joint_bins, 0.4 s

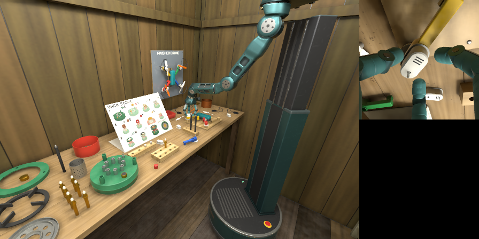R joints 42 24 58 -33 -54 -120, 411 -360 860, 5 -2 -100, -3 100 -2, 43, tips 0 -30 152, 26 15 153, -26 15 152. Torso joints 822. Base. Camera 594 871 1352, -8 -91 -40, -100 8 1

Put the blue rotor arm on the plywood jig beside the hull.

123 130 172 132 77 121 75 128 128 128 128 128 128 128 128 128 128 128 128 128
